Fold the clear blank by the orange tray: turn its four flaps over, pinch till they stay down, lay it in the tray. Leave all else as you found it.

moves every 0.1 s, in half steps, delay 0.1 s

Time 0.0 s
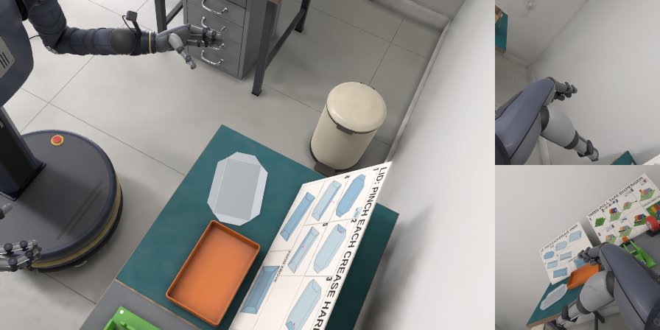C562 R409719330578517561563478426096t515488623i521606624m504606625r487607622l472604602e295762345 L495738464583507444444505417096t515512623i521394624m504394625r487393622l472396602e382779505

hold
B505500500
B518500500
B533500500
B545500500
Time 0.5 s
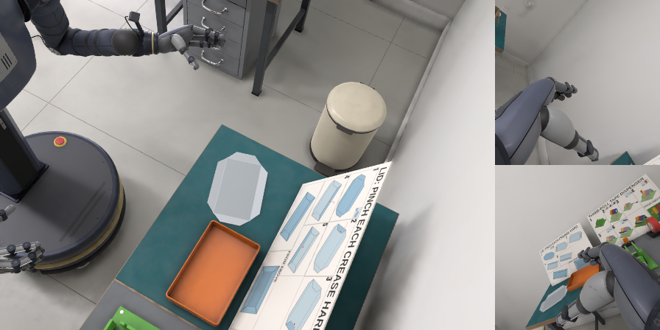C562 R413719328578517561563477426096t515488623i521606624m504606625r487607622l472604602e298762343 L498737462583506444444505417096t515512623i521394624m504394625r487393622l472396602e385779503

B549500500
B545500500
B534500499
B518500499
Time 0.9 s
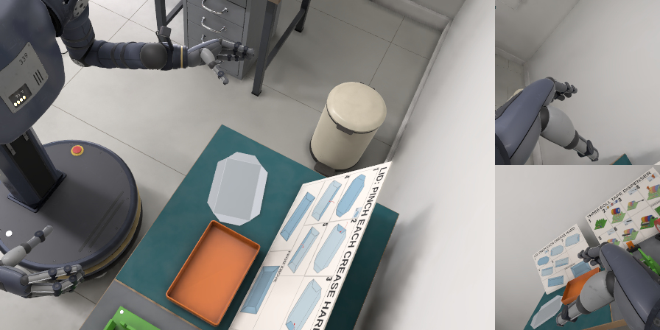C562 R434720317578517561563478426096t515488623i521606624m504606625r487607622l472604602e319762332 L519739451583507444444505417096t515512623i521394624m504394625r487393622l472396602e406779493

hold
hold
hold
hold
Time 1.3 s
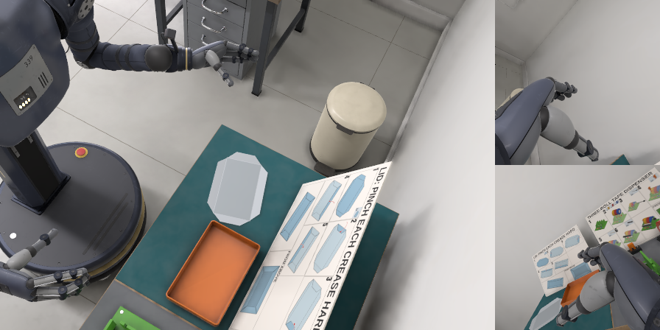C562 R434719317578517561563478426096t515488623i521606624m504606625r487607622l472604602e320762332 L519738451583506444444505417096t515512623i521394624m504394625r487393622l472396602e407779492

hold
hold
hold
hold
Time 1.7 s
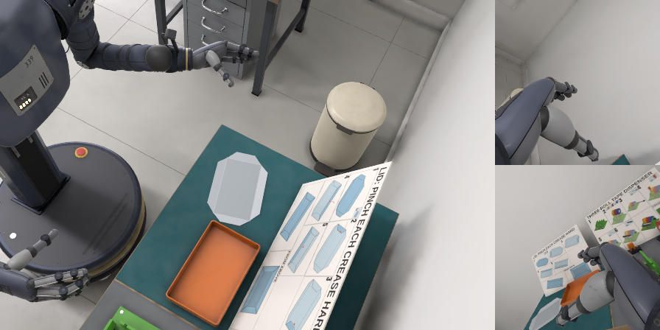C562 R434719317578517561563478426096t515488623i521606624m504606625r487607622l472604602e320762332 L519738451583506444444505417096t515512623i521394624m504394625r487393622l472396602e407779492

hold
hold
Lr500503501
Li501500500m501500500r500525500l501510505
Li502500500m502500500r501555484l504540505
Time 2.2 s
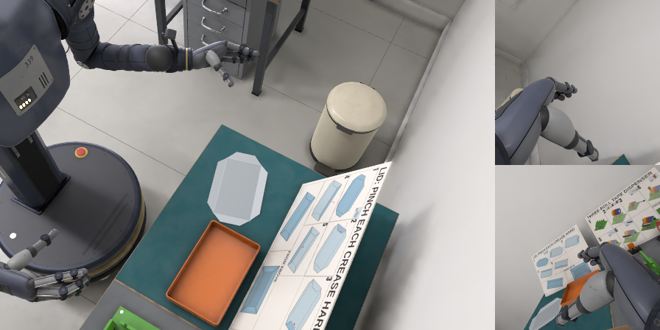C562 R434719317578517561563478426096t515488623i521606624m504606625r487607622l472604602e320762332 L519738451583506444444505417096t515512623i521394624m504394625r487396622l472396602e407779492

Li502500500r502558458l507562483
Lr502536448l506550456
Lr501511463l503522457
Ll500501478
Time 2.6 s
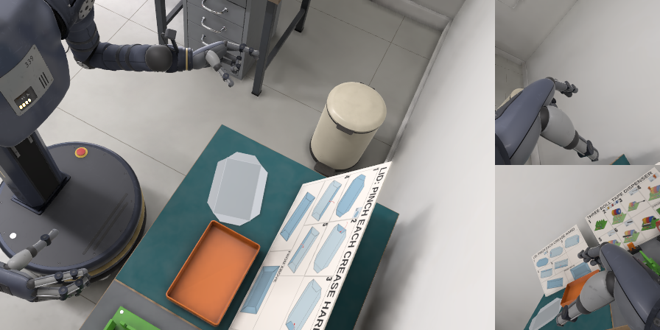C562 R434719317578517561563478426096t515488623i521606624m504606625r487607622l472604602e320762332 L519738451583507444444505417096t515512623i523394624m506394625r489460575l479462575e407779492

Ll501500494
Ll501500498
Rr500498500
Ri501500500m501500500r500475500l501490505 Ll500500498
Ri502500500m502500500r501445484l504460505 Ll500500498
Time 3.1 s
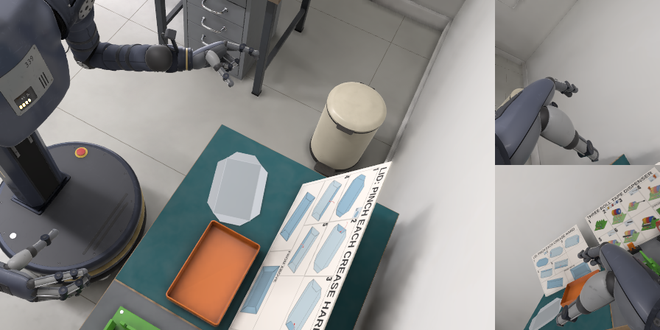C562 R434719317578517561563478426096t515488623i521606624m504606625r487604622l472604602e320762332 L519738451583507444444505417096t515512623i523394624m506394625r490460567l479461562e407779492

Ri502500500r502442458l507438483
Rr502464448l506450456 Ll500500499
Rr501489463l503478457 Ll500500499
Rr501499485l500499478
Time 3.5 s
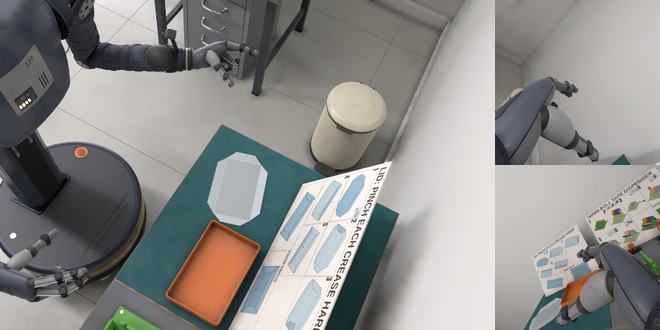C562 R434719317578517561563478426096t515488623i523606624m506606625r489540575l479538575e320762332 L519738451583507444444505417096t515512623i523394624m506394625r490460567l478461561e407779492

Rr501500496l501500494
R502500502t500505501i500492501m500495500l500500496 L500500498t500495501i500508501m500505500
R512500505498496502500t500512501i500485501m500488500r500500499 L499500486502504504500t500488501i500515501m500512500
R524502511494490506500t500512501i501486500m500488500 L499502468506508508500t500488501i501514500m500512500
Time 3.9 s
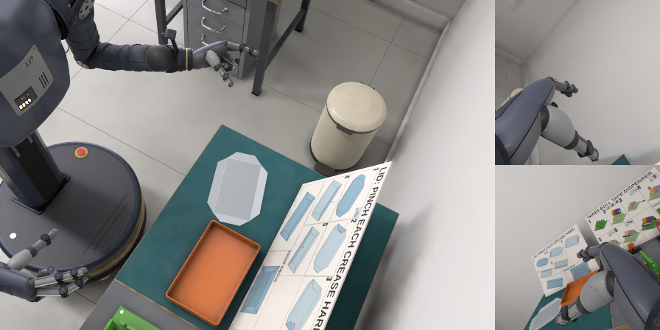C562 R435719317577517561563478426096t515491624i523600625m506603625r490540567l479539561e321762330 L519738450582507444444505418095t515509624i523400625m506397625r490460567l478461560e408779492

R541504518488482511500t500513500i501489500m500488500 L498502446513514511500t500487500i501511500m500512500
R553504526487476513500t500512500i500488500m500488500 L497502430515518515500t500488500i500512500m500512500e556498506
R561506527485474515500t500513500i500487500m501488500 L497504422515520517500t500487500i500513500m500512500e566498499
R561504529485474515500t500512500i500488500m501488500 L495504422517520517500t500488500i500512500m500512500e570500487
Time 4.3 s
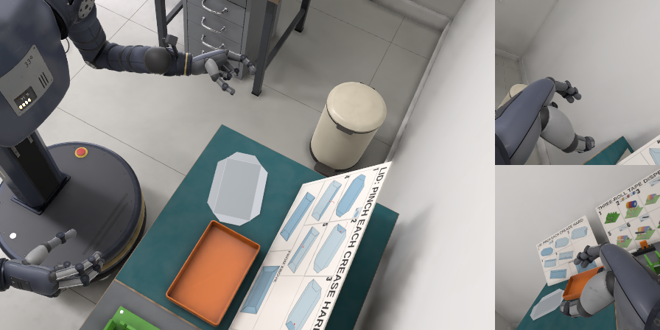C562 R444721322566529570575478438062t515508624i524582625m506586625r490540566l478539560e329755314 L518739437575520436434506425061t515492624i524418625m506414625r490460567l478461560e419779492

R557500528485474515500t500511500i500488500m500488500 L495506422517522519500t500489500i500512500m500512500e569498479
R553496526485474515500t500510500i500488500m500488500 L493506424517522519500t500490500i500512500m500512500e567496471
R551490524485474513500t500509500i500489500m500488500 L491508426517522517500t500491500i500505500m501512500e563496465
R547484522485474513500t500510500i500494500m500489500 L491512426515520517500t500491500i500504500m501505500e558494461
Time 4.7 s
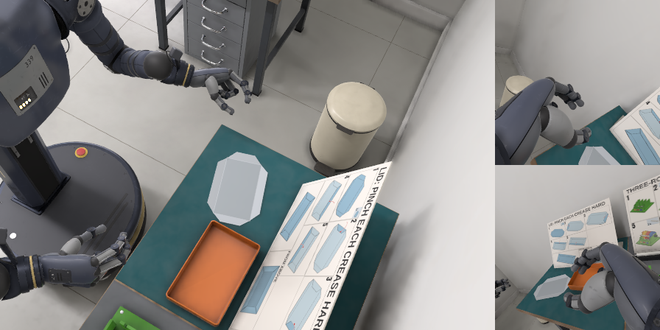C562 R456721328546544577589481458033t515521624i524567626m506571625r490540566l478539560e344745300 L516741420560538429422505437033t515479624i524433625m506429625r490460567l478461560e433778485

R539474520485474513500t500509500i500497500m500494500 L489514428515520519500t500497500m500504500
R535466519485474513500t500504500m500497500 L487514430515522519500t500496500
R529460517487472513500i500499500m500498500 L487516432515522517500t500495499i499504499m500505499r500500499l501499499
R525454517486472511500t500505499i499497499m500496499r500500499l501500498 L487518434515522517500t500499500i500501500m500501500l501500500
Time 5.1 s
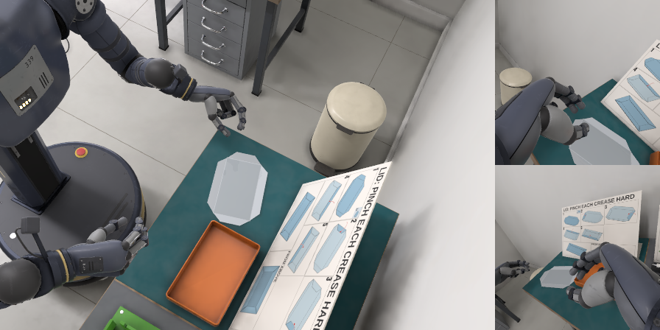C562 R463717332528555578596485476018t515530625i524562626m506563626r490540566l478539560e360740294 L513745406544552427414500449023t515473625i524435626m506434626r490460567l478461560e442777478

R521450515486472511500t500502500i499500500m500499500r499500500l501500499 L485518435515520519500t499500500i500499500e540486456
R517452513486474511500i500501500m500501500r500500501 L485516439515518517500t500501500
R514464509488482507500r500500501 L490514454511516514500
R508476506494488504500 L493508472506510508500
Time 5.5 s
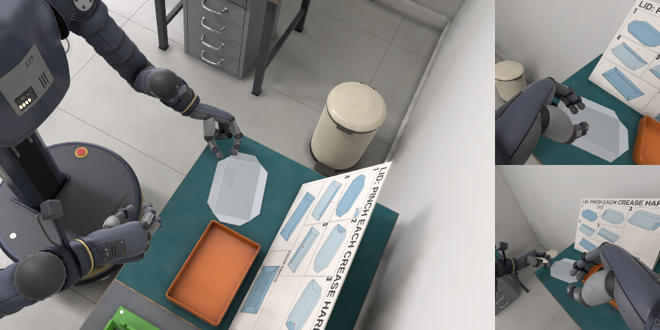C562 R467706336504566575600493500015t515532624i523562625m506562625r490540566l479539559e382729292 L509749390523566429407493463020t515471624i524435625m506436625r490460566l479461560e451774466

R502488504498494502500 L495502488504504504500
L498500496
hold
hold
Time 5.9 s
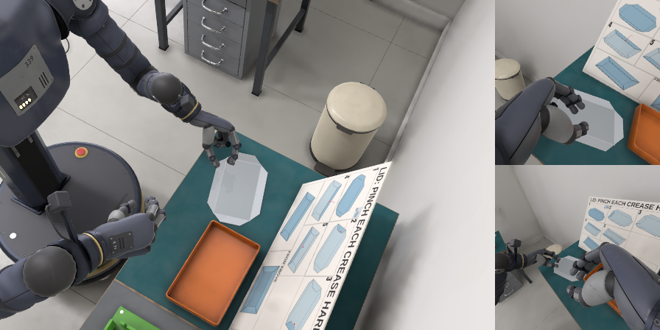C562 R468704336500567574600495504015t515532625i524562625m506562625r490540566l479539559e384728292 L508750387519569430406491466021t515471624i524435625m506436625r490460566l479461560e452773464

L516504493
L533508483502500500500
L557514468504500502500e537478486
L576520457506500502500e556466488
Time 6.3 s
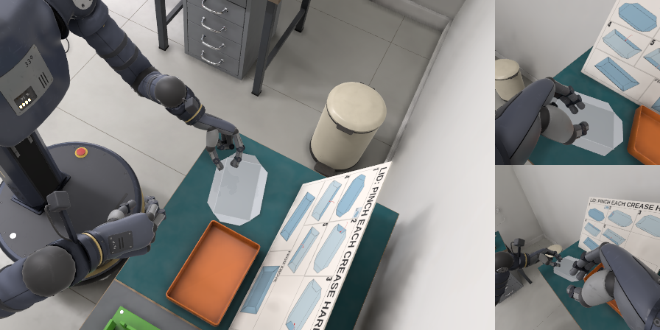C562 R468704336501567574600495504015t515532625i524562625m506562625r490540566l479539559e384728292 L513752384519569430406491466021t515471624i524435625m506436625r490460566l479461560e456771462

L582526454508500502500e553464480
L578530457508500502500e539468470
L565538465508500502500e525476471
L547544478510500502500e521482487
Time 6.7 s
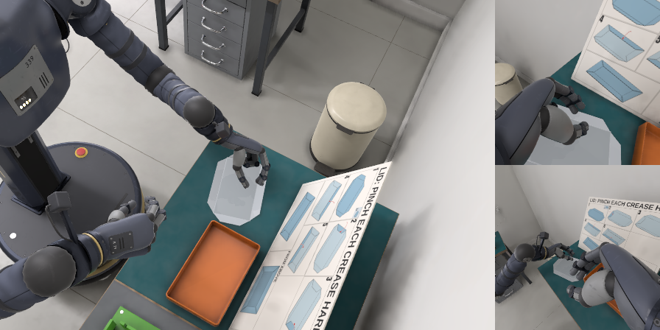C562 R468704336501567574600495504015t515532625i524562625m506562625r490540566l479539559e384728292 L531758375517574435406492466021t515471624i524435625m506436625r490460566l479461560e465764457

L518542491e510494504
L492532502502498500500
L470518507
L460504508500500500500
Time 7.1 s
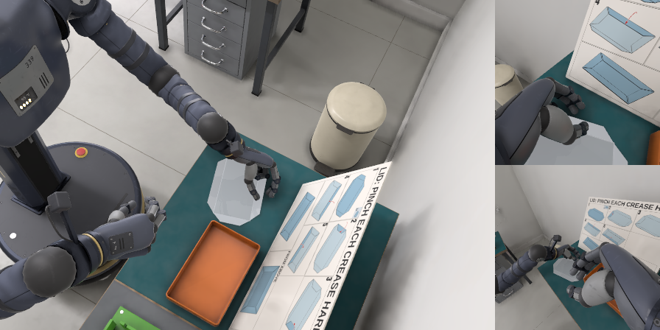C562 R468704336501567574600495504015t515532625i524562625m506562625r490540566l479539559e384728292 L533766373517576438407493465021t515471624i524435625m506435625r490460566l479461560e465765458

L454504508
L452504510
L448504512
L446504510
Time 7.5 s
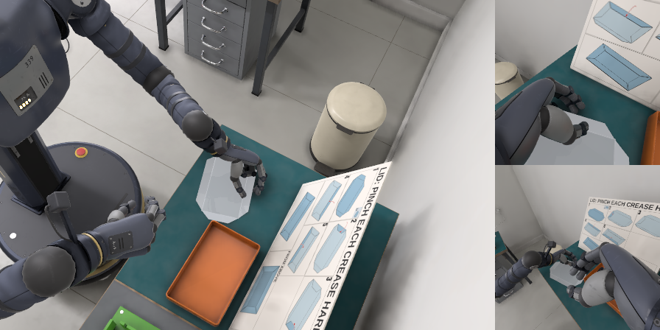C562 R468704336501567574600495504015t515532625i524562625m506562625r490540566l479539559e384728292 L525766375518576438407493465021t515471624i524435625m507435625r490460566l479461560e461767460

L448504510e481512515
L450504510e485510515
L462504508
L474502505
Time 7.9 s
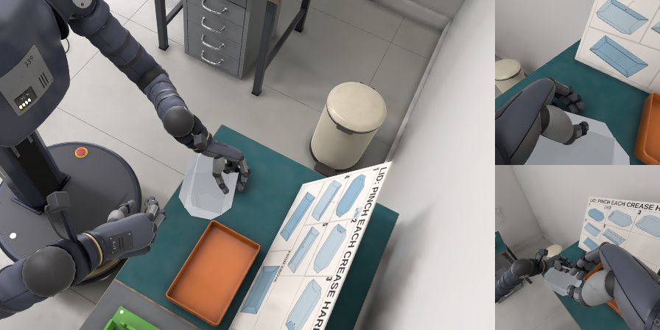C562 R468704336501567574600494504015t515532625i524562625m506562625r490540566l479539559e384728292 L514766377518576438407493465021t515471624i524435625m507435625r490460566l479461560e457770463

L486494503504502498500
L492482500508502494500
L490468502513502485500
L480462505517504477500
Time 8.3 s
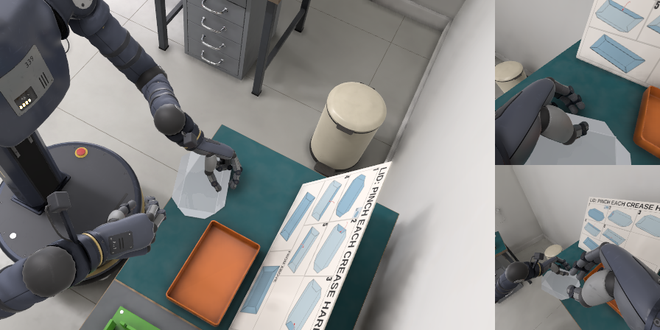C562 R468704336501567574600495504015t515532625i524562625m506562625r490540566l479539559e384728292 L510764378519578440406496465021t515471624i524435625m506435625r490460566l479461560e456771463

L470470509519506473500
L462482512521506473500
L457488514521506473500
L455494514521506473500e505496516
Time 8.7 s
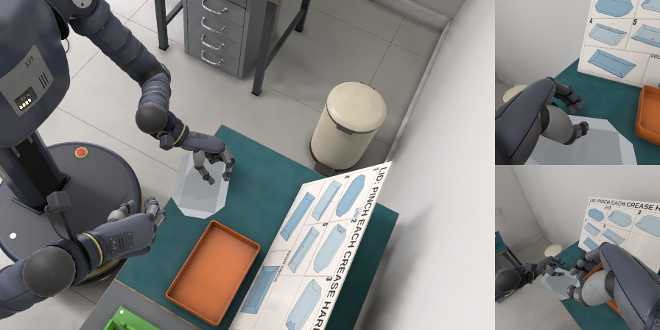C562 R468704336501567574600495504015t515532625i524562625m506562625r490540566l479539559e384728292 L503758381534581452407522471021t515471624i524435625m506435625r490460566l479461560e458770465

L452498512521506473500e505496516
L450498512521506473500
L448500512521504473500e484510507
L446504510521504475500e468520503
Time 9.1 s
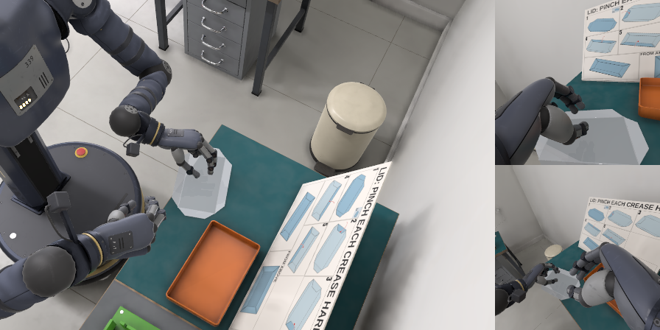C562 R468704336501567574600495504015t515532625i524562625m506562625r490540566l479539559e384728292 L494757384547579462412543479021t515471624i524435625m506435625r490460566l479461560e459769468

L442508508521506475500e460524506
L444510508521506473500e458522510
L450514508521506473500e457522516
L458522506521506473500e457518522
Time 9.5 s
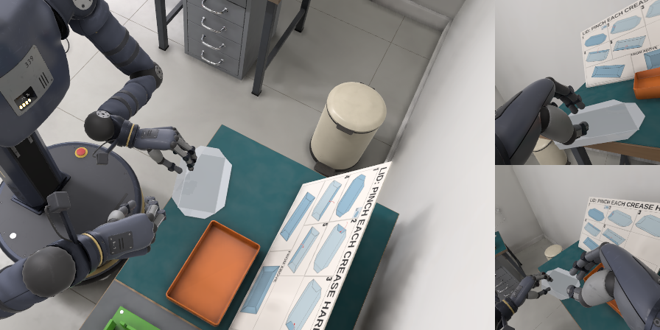C562 R468704336500567574600495504015t515532625i524562625m506562625r490540566l479539559e384728292 L481759387564572473424564493021t515471624i524435625m506435625r490460566l479461560e448775470

L472536503521506473500e465514530
L488546501521506473500e483504531
L508544498517504477500e503496524
L522536495513502483500e515492515
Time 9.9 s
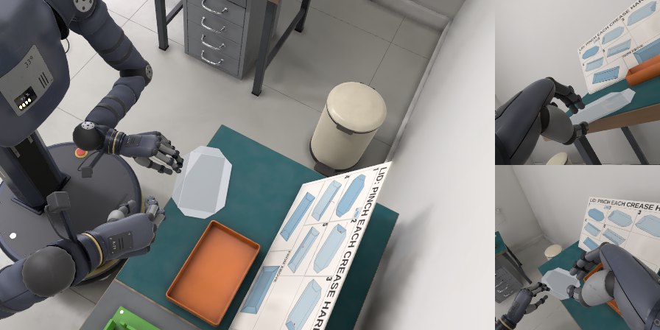C562 R468704336501567574600494504015t515532625i524562625m506562625r490540566l479539559e384728292 L477766388576562481439579507021t515471624i524435625m506435625r490460566l479461560e444776476

L524522495508502490500
L518508497
L508500500502500500500
L502500500
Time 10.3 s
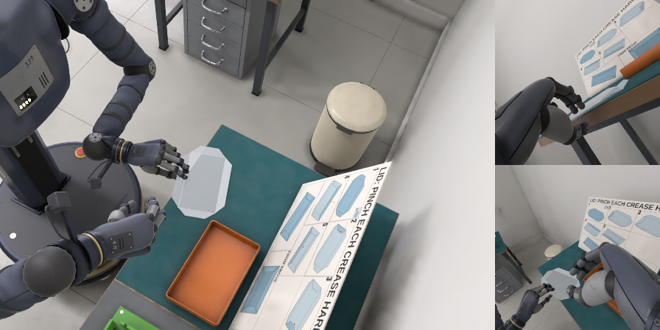C562 R468704336501567574600495504015t515532625i524562625m506562625r490540566l479539559e384728292 L481770387580557483444582512021t515471624i524435625m506435625r490460566l479461560e447775477

hold
hold
L500496492498494500500t500496500i500504500m500505500
L497494488498490500500i500505500
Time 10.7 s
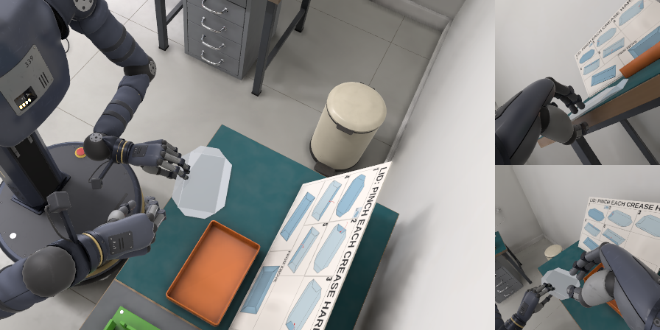C562 R468704336501567574600495504015t515532625i524562625m506562625r490540566l479539559e384728292 L482770386580557485444582511019t515470624i524436625m506436626r490460566l479461560e446776475

L498496490500492500500t500496500i500505500m500506500
Lt500496500i500505500m500506500
L500498500i500505500m500506500
L500498502t500497500i500505500m500506500
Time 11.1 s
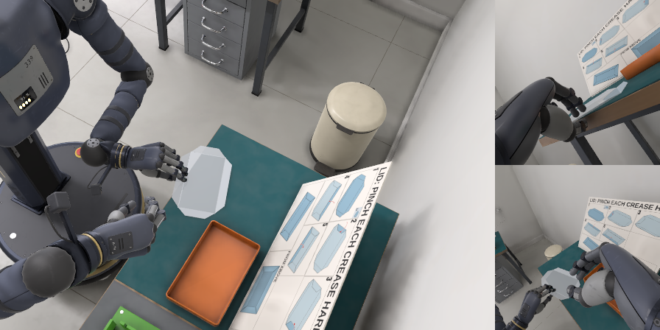C562 R468704336501567574600495504015t515532625i524562625m506562625r490540566l479539559e384728292 L481769385581557488443582509008t515466624i524442626m506443626r490460566l479461560e445776472

L500496500t500496501i500505500m500505500
Li500505500
L500498500t500497500i500504500
L500498500t501485494i498507497m499508495r500500499l500499499
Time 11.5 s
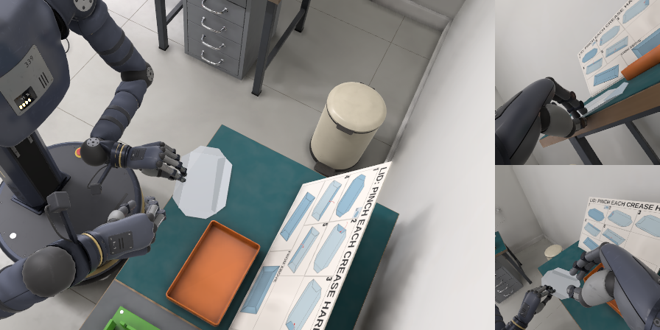C562 R468704336501567574600495504015t515532625i524562625m506562625r490540566l479539559e384728292 L481769385581557487443582509000t515463625i524448626m506448626r490460566l479461560e445776472

L500494500t503471485i496513493m498515490r500500497l500500497
L500488500t505462477i495518490m498520487l501500497
L500476500500504502500r500500497l501500497
L502460500498508506500t505464479r500500497l501499497
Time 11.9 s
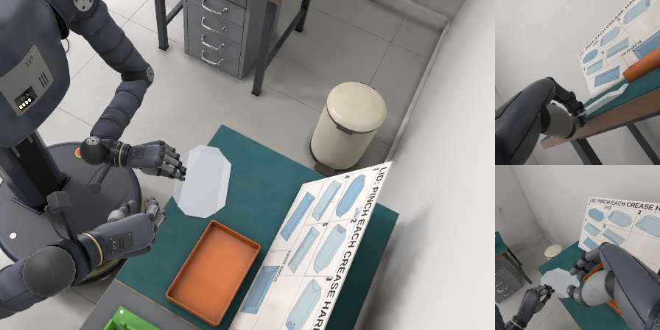C562 R468704336501567574600495504015t515532625i524562625m506562625r490540566l479539559e384728292 L481766385581558486443582509000t515459623i523449625m506450625r490460563l479461557e446776472

L506434500497512512500e524490495
L510410498495516518500i495518490r500499497l500500498e533486487
L514408495493522522500r500499497l500500498e537484482
L518416491491526524500e539482480
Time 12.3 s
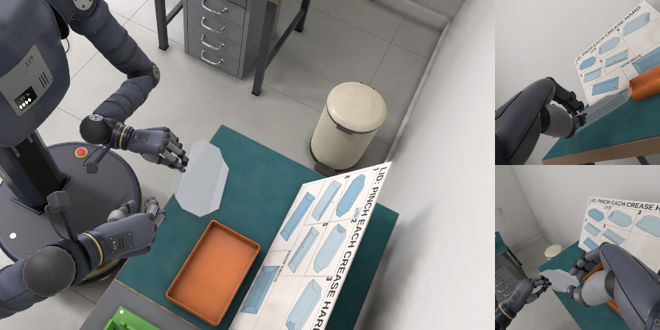C562 R468704336501567574600494504015t515532625i524562625m506562625r490540566l479539559e384728292 L483749384570567475434574514000t515459623i524450625m506450625r490459559l479460554e452773469

L520426489491526524500i494517491r500499498l500499498e539478480
L521436487493526524500
R502500504 L521444487493526524500
R504502508 L521448485491526524500m498520487r500499499l500499499
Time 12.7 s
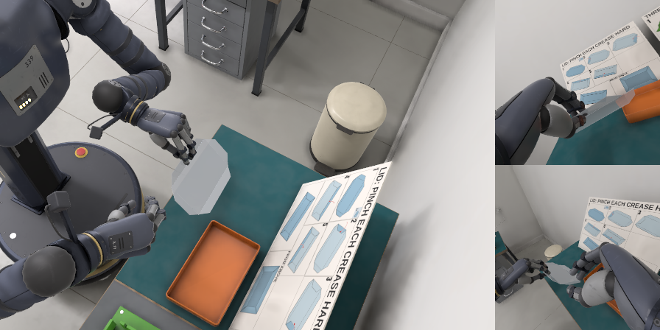C562 R468704336501567574600495504015t515532625i524562625m506562625r490540566l479539559e384728293 L487734381549576458425562524000t515459623i525450625m506449625r490459557l478459552e460768464

R507504514 L523452485491526524500
R509506520 L525454487491526524500
R511506522 L525454485491526524500
R511506522 L523454485493526524500
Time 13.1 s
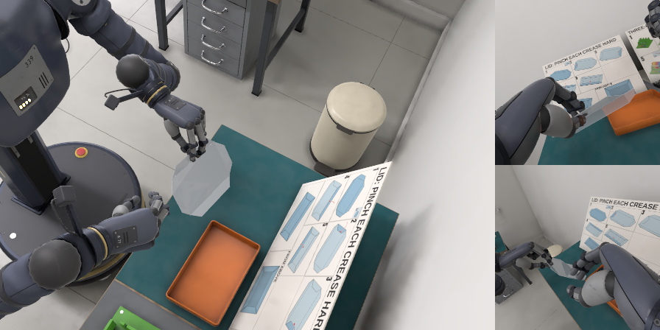C562 R469705339501567574600494504015t515532625i524562625m506562625r490540566l479539559e386728293 L491725377528580447421551534000t515459623i525450625m506450625r490458557l478458551e466764461

R511506522 L523456485493526524500e535466482
R511506520 L521458485491526522500e529468485
R509504516 L518468489493520518500
R505502512 L510478492497512512500
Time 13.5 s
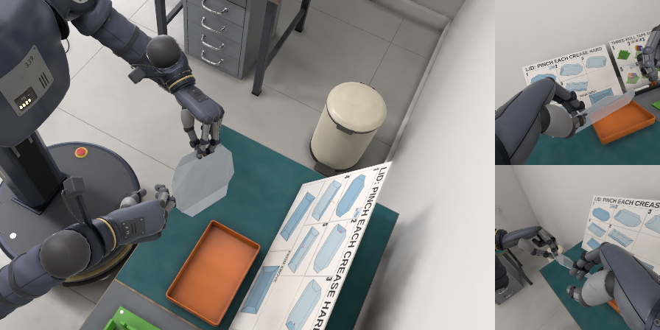C562 R472706344500567574600495504015t515532625i524562625m506562625r490540566l479539559e389730295 L495715373501579439421538548000t515459623i525450625m506450625r490458557l478458551e474756456

L504488496
hold
L500500500498500500500
R500500500
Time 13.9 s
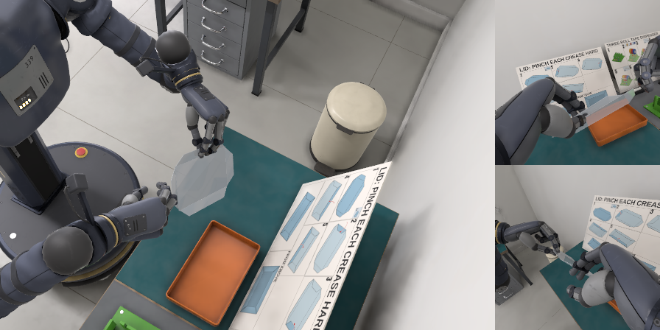C562 R472707345501567574600494504015t515532625i524562625m506562625r490540566l479539559e389730295 L496713373498579438421537550000t515459623i525450625m506450625r490458557l478458551e474755455

L500502500500500500500
hold
hold
R506502506496498496500
R513506513492496494500
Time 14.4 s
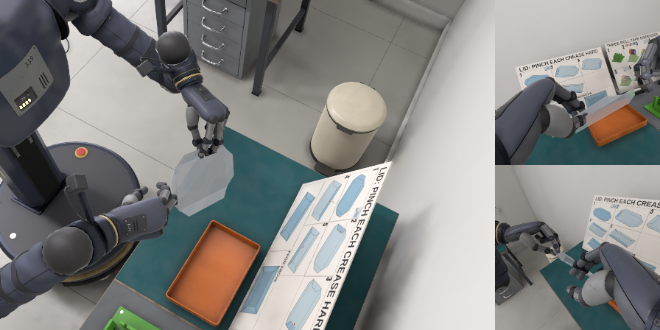C562 R473707345501568573600493505015t515532625i524562625m506562625r490540566l479539559e390730295 L496714373498579438421537550000t515459623i525450625m506450625r490458557l478458551e474755455

R513506515494498496500
R513506511
R514502503500498502500
R516496497500494506500
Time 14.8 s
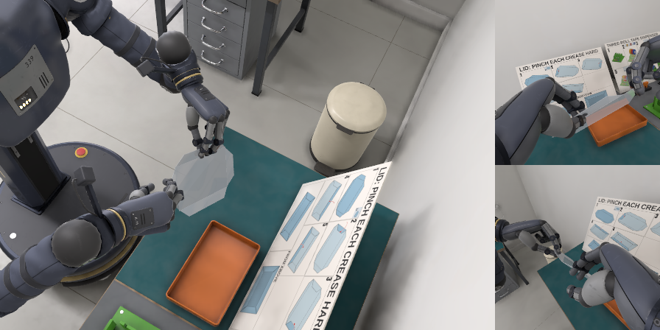C562 R476708347500570572600493507015t515532625i524562625m506562625r490540566l479539559e393729296 L496714373498579438421537550000t515459623i525450625m506450625r490458557l478458551e474755455

R520494497498490508500
R522496499496488510500
R522498503499488512500
R520500505499488512500
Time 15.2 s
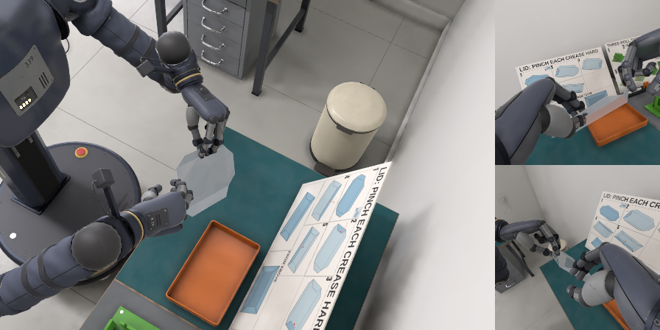C562 R480707347491570570599499514015t515532625i524562625m506561625r490540566l479539559e399726298 L496714373498579438421537550000t515459623i525450625m506450625r490458557l478458551e474755455

R516504507m500502501
R512506509500502498500
R504508510501514488500
R498510508503522478500 L498498500t506465479i494518490r500499499
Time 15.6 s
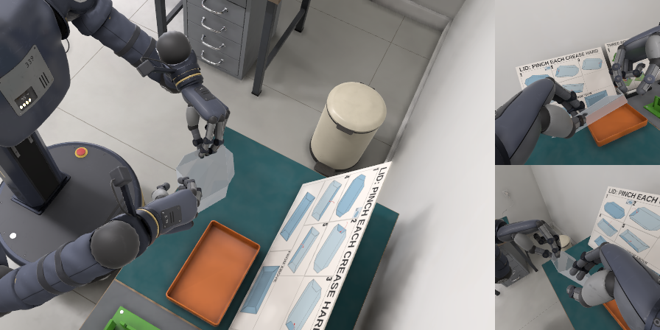C562 R483708349488570570599501516015t515532625i524562625m506562625r490540566l479539559e404724300 L496714373498579438421537550000t515459623i525450625m506450625r490458557l478458551e474755455

R494510508503526474500
R494508508505526476500
R494508508505526476500m500499500
R494508508503526474500
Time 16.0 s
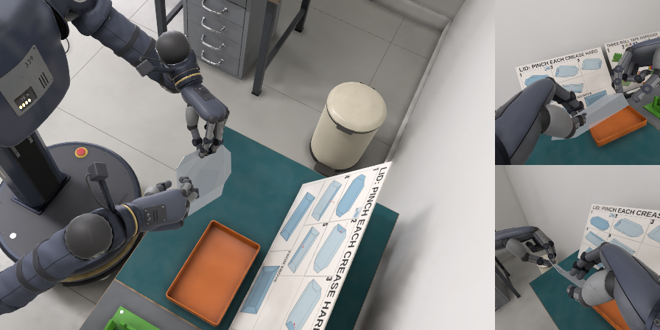C562 R483710350515568572598483496015t515532625i524561625m506563626r490540566l479539559e394732298 L496714373498579438421537550000t515459623i523449625m506450625r490457556l478458551e474755455

R494508508503524476500
R496506506505524476500i500501501
R498504504505524476500
R498504506503524476500t500505500i500496500m500499500
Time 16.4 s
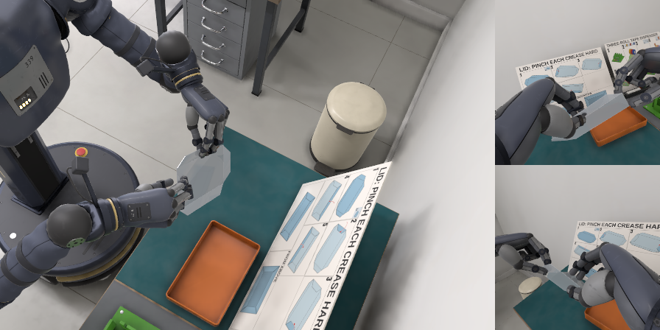C562 R483711351544560567589463475016t515532625i524563626m506562626r490540566l479539559e383743299 L496714373498579438421537550000t515459623i523449625m506450625r490457556l478458551e474755455

R498506506503524476500i500493500
R498506506505522478500t500505500i500498500 Lt505466480
R500502502503514486500t500505500
Rt500505500i500501499
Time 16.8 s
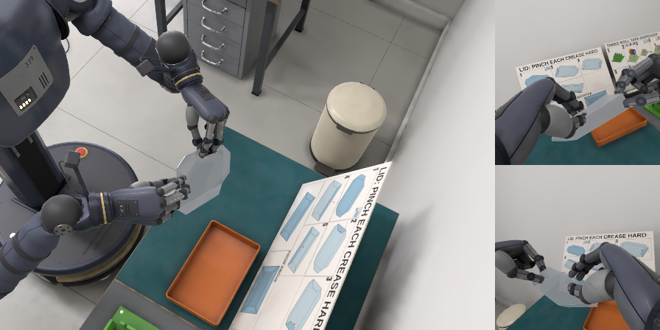C562 R483712352562550561578451461008t515537625i524559626m506561626r490540566l479539559e379752305 L496714373498579438421537550000t515459623i523449625m506450625r490457556l478458551e474755455

Rt500505499
Rt501507497i499493498m500495498r500500499
Rt502521490i498485495m499488494r500500497l500501498
Rt504533482i496479492m499482491l500500497
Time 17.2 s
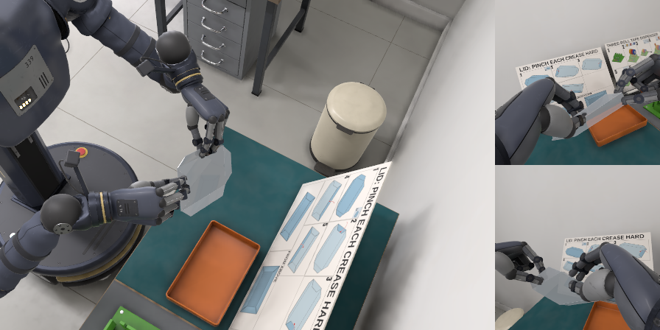C562 R484712352562550561578451461000t516543623i524556625m506557624r490540565l479539559e379752305 L496714373498579438421537550000t515459623i523449625m506450625r490457556l478458551e474755455

R500500500t505534480i496480491m499484491r500500497l501500497
Rt505532481r500500497l501501498
Rt505532480r500500497l501501498
Rr500500497l500500498
